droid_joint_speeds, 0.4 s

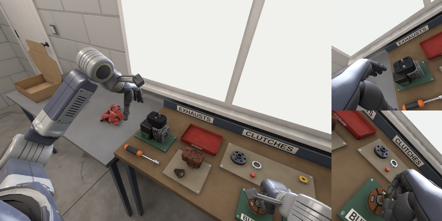R joints 63 77 -110 121 31 -67 76, 436 -199 912, 1 -1 -100, 100 -4 1, 0, tips 17 36 104, 19 58 105, 7 43 75, -10 40 66, -21 39 60. L joints 57 76 -50 99 60 -98 25, 516 305 1126, 0 0 -100, -100 0 0, 96, tips 15 12 123, 21 -106 124, 4 -106 125, -13 -107 122, -28 -104 102. Torso joints 601. Base. Camera 113 31 1476, 75 27 -61, 34 -94 0

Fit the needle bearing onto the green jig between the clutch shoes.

[0.00, -0.06, -0.08, -0.05, -0.10, 0.05, 0.03, 0.99, 0.002, 0.007, -0.004, 0.002, -0.004, -0.003, 0.000, 0.000, -0.005, 0.000, 0.000, -0.004, 0.000, 0.001, -0.003, 0.00, 0.00, 0.00, -0.01, 0.00, 0.00, 0.00, 0.00, 0.000, 0.000, 0.000, 0.000, 0.000, 0.000, 0.000, 0.000, 0.000, 0.000, 0.000, 0.000, 0.000, 0.000, 0.000, -0.001, 0.000, 0.000, 0.000]
